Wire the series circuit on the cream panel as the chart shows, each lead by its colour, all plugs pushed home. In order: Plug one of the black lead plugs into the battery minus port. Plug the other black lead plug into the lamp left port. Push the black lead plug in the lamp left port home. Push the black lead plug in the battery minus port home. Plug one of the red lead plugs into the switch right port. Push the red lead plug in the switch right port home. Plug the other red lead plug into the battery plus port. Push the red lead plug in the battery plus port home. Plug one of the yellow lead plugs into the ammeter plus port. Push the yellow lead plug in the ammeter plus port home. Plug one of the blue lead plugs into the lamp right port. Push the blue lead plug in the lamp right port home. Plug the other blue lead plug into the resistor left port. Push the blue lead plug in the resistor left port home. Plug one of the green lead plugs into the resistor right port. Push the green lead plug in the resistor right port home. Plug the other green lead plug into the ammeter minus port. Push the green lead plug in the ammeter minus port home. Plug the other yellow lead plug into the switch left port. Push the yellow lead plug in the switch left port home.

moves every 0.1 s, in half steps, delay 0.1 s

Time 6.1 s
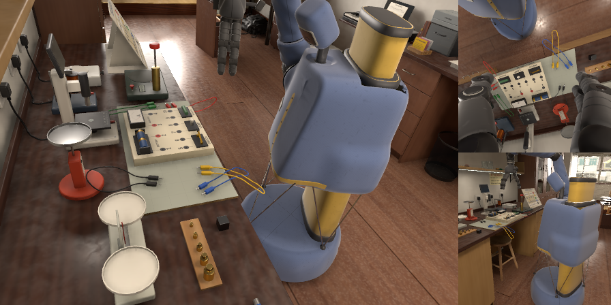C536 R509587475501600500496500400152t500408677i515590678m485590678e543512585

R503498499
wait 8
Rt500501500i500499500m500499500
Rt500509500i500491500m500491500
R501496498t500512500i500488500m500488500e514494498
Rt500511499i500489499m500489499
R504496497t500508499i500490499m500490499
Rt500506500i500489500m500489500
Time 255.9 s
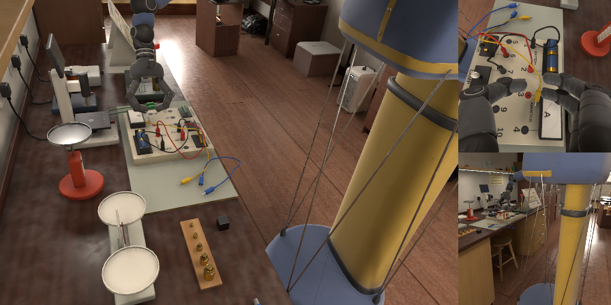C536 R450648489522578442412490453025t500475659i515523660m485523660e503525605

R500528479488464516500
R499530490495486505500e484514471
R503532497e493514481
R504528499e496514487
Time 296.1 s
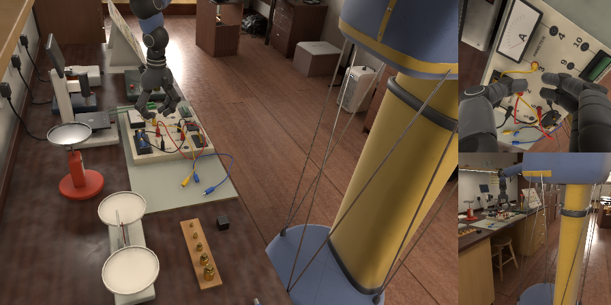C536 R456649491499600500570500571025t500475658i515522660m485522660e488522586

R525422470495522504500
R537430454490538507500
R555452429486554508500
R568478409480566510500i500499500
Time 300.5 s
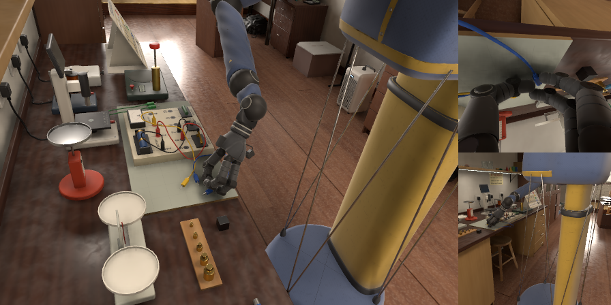C536 R503667423459580456544475414000t500489658i515517662m485501656e508572573

R504456499t500506497i500487494m500501501
R502454499t500505497
R502470499
Rt500506496
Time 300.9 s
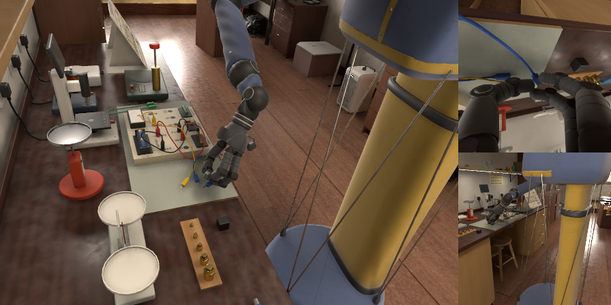C536 R503659423459580456544475414000t500488659i515516662m485502657e507570574

hold
hold
hold
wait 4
R504472507504502499500e495490504
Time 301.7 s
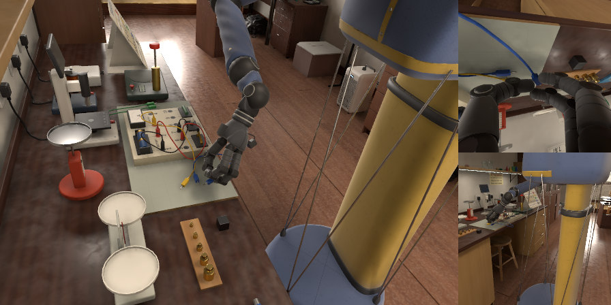C536 R503658423459580456544475414000t500488659i515515662m485502657e507570574

R507444517508502498500e490484503
R506426528509504495500t500508496m500499500e473466499
R504424536509506493500t500509495i500486493m500498499e451444487
R497428555509512493500t500512493i500485492m500496498e447434488
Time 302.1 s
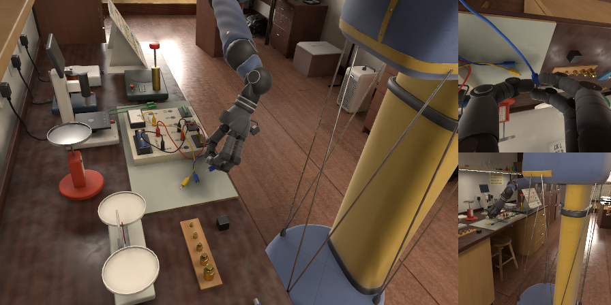C536 R504645428459582460541478412000t500488659i515515662m485502657e502563574

R490442586510520491500t500513491i500483490m500495497e465442510
R483460611509528489500t500514490i500482489m500494496e485452529
R478476622509536489500t500515490i500481489e491454536
R470488623509544489500t500516490i500480489m500493496e490456530
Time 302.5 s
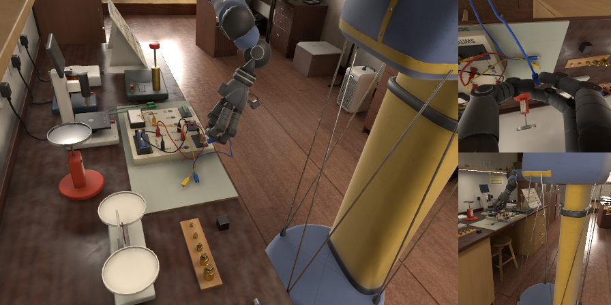C536 R500636450459586471523480405000t500489659i515516662m485501657e499553580

R462494618509550489500i500480488e486456518
R461496600508552490500e481462505
R466498572506548492500e467454484
R473500551505542495500e449430464
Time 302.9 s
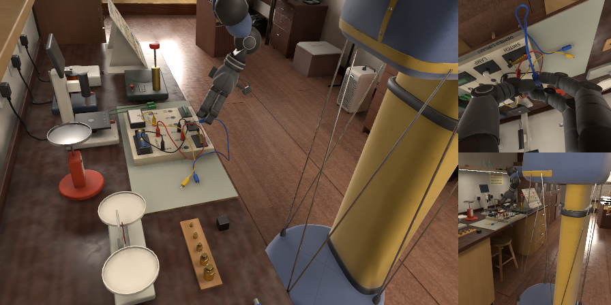C536 R492636471458590488489482402000t500489659i515516662m485500657e496544584

R476498542503540497500i500478487e438410457
R475498544503544497500e441408458
R468498550502552493500e450406460
R464498556502558491500e459410466
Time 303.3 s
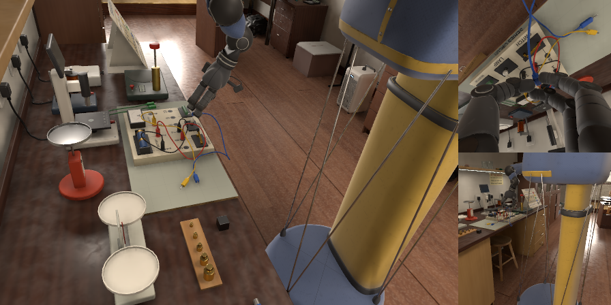C536 R486636481458591502459483411000t500489659i515516662m485500657e484526576

R459498561501564487500e469406484
R456500564497570482500e482406511
R456498560489566474500e515432562
R462496550480554464500e547464609
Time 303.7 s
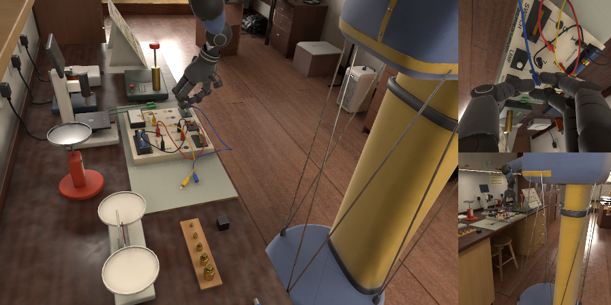C536 R477637494473595515421487440000t500489659i515516662m485500657e481509578

R469498544470544459500e569488630
R469502540461540457500e583500635
R469506538452540455500e589506627
R471516531445540457500
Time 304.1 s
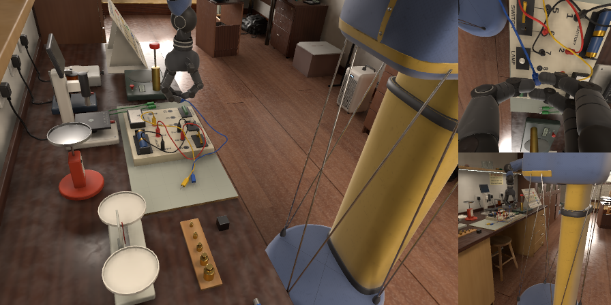C536 R472638503505600494405503468000t500489659i515515662m485500657e496508603

R476526519439540459500
R484532509436538464500
R492534500433536469500
R500538492440532477500
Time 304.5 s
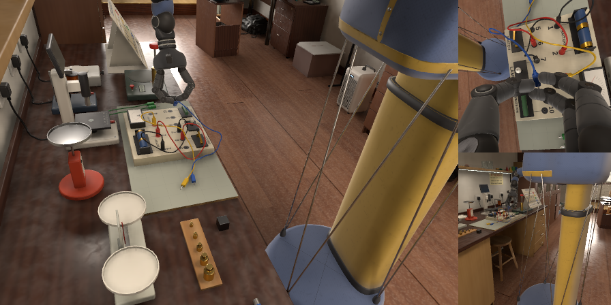C536 R469645504523584450403521490000t500489659i515515662m485500657e512517619

R506542486452524484500e546554525
R510542485471514491500e522544504
R509536487e507534494
R506522490t500515491e503518495
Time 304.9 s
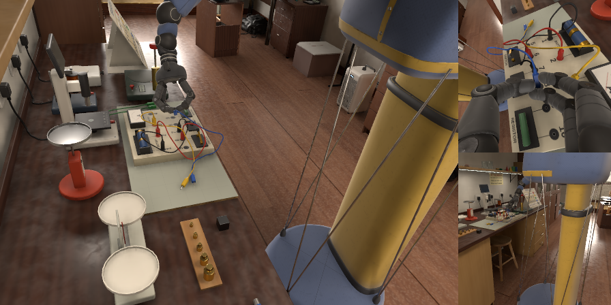C536 R470653501523569431404528496000t500490659i515515662m485500657e517526621

Rt500513492i500480489m500495497e502506499
Rt500510494i500483490m500497498
R504496501498502501500t500507496i500485491m500500499
hold
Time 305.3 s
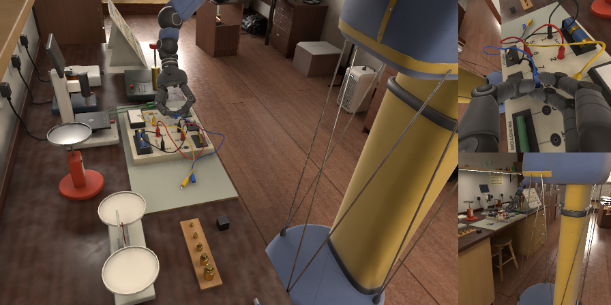C536 R470655501522568430404527496000t500489660i515515663m485501657e518526621

Rt500509495i500484491m500498499
R501498498t500510494i500483490m500496498
Rt500508495i500485491m500498499
R499494496514494505500m500499499e489502489
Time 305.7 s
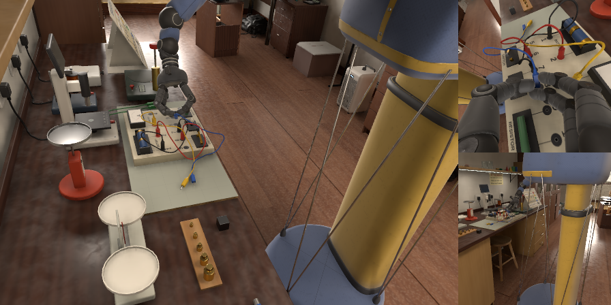C536 R470655501522568430404527497000t500489660i515515662m485501657e518526621

R499488496537482515500
R496480495558472523500t500509495i500484491m500498499
R495478495566468529500t500511494i500483490m500496498
R495482497567466533500t500512492i500482489m500495497
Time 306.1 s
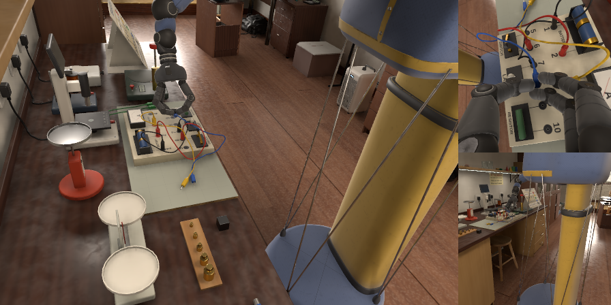C536 R469653501519589459402516488000t500489660i515515662m485501658e508521613

R498488501566464538500t500514490i500481488m500494496
R500494500563464541500t500516489i500479487m500493495
R502502499560464546500e420494389
R506508498557464549500t500517489m500492495e419498373
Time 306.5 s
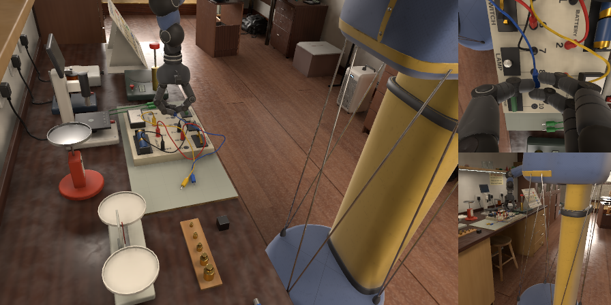C536 R468652502501600498405500469000t500489660i515515662m485500657e497518601

R508510498554466552500i500478486e422506360
R508514498547468551500e430514351
R504518499538472546500e439510349
R501520502527478536500e457510373
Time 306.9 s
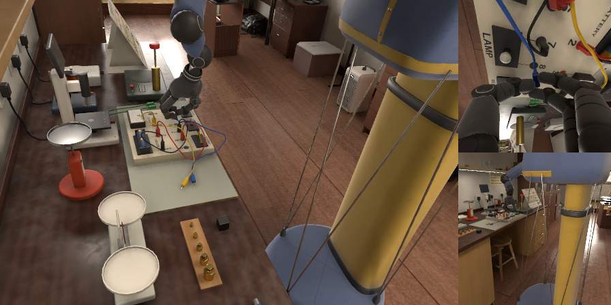C536 R467655503460588527420481443000t500489660i515515662m485500658e479519568

R495522504516488520500e476510422
R497524505e490506463
R497520505t500516489i500478487m500493495e497504488
R499514502t500513492i500481489m500495497
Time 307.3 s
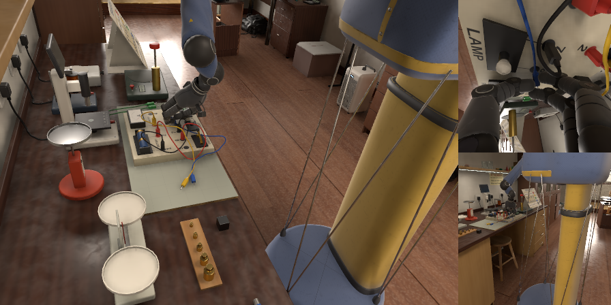C536 R466660504451582530425478437000t500489660i515515662m485500658e476520557

R502510499t500514491i500479488m500494496
Rt500516490i500478487m500493495
Rt500517489i500477487
hold
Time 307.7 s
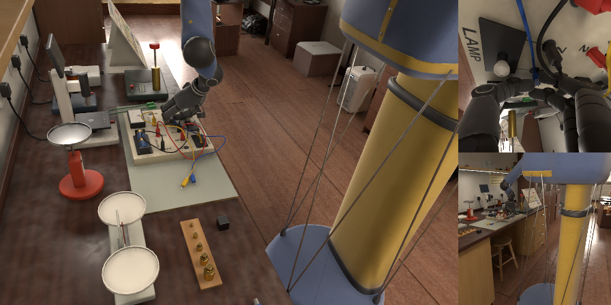C536 R465660504451582530425478437000t500489660i515515662m485500658e476520557

Rt500518487i500480490
hold
hold
hold
R501488504
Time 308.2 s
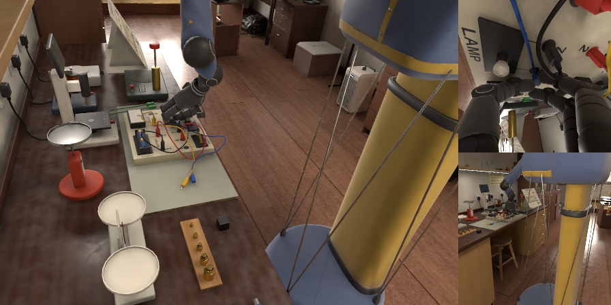C536 R465660504451582530425478437000t500490660i515515661m485500658e476520557

R496468509499502496500
R488452518489512484500i500479489m500492494
R486450518480520472500t500516488i500480490m500493495
R496460507473522464500t500515490i500482491m500494496e536446615
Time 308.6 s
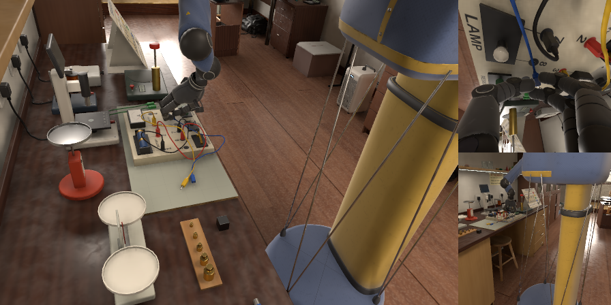C536 R464654507459586529420481442000t500490660i515515662m485500658e478512570

R506472492469522463500t500516488i500480489m500493495
R510480483467524463500t500518487i500479488m500492494
R508486485465524464500
R507490488463522465500
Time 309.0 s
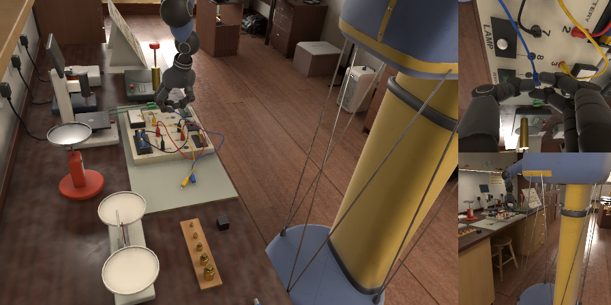C536 R465650505486598514409493460000t500490660i515515663m485500658e486508587

R510492491462522467500
R510494491460522469500
R510494491459522472500e553512572
R510496491457524472500e554514568
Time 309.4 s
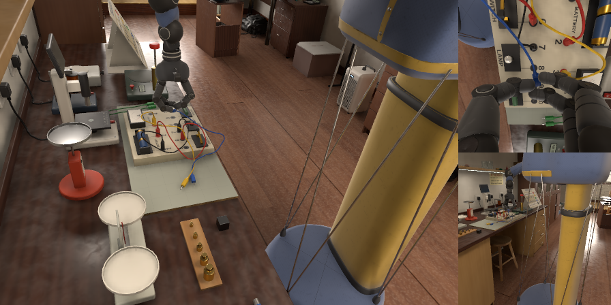C536 R467649503509599489403506476000t500490660i515515663m485500658e496509602

R509498489456524475500
R508502492454522477500
R509506493452522478500
R507510496453524480500t500517488i500477486
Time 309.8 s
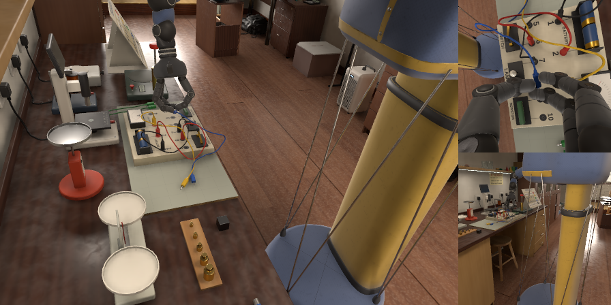C536 R469650500521588458402518488000t500491659i515516664m485500658e507515614

R505514496456522483500
R505518496464518489500
R506520498475512492500
R503514497487506497500t500516489i500476484
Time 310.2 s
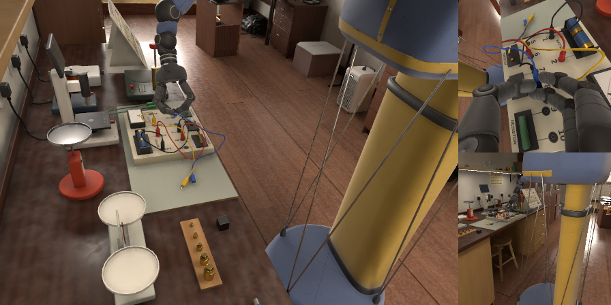C536 R470653499522571434404526496000t500491659i515516664m485500657e515523619

Rt500514491i500477485m500493495
R504498499498502501500t500511494i500480487m500495497
Rt500507496i500483489m500498499
R504498499t500508495i500482488m500497498
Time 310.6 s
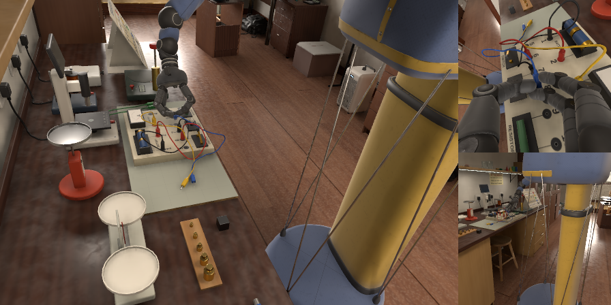C536 R470654499522569431404527497000t500491659i515516664m485500658e516524620

Rt500510494i500481487m500496497
R502498499502498501500t500511494i500480487m500495497
R504490499521488509500e482490486
R506484498544476517500e458474468
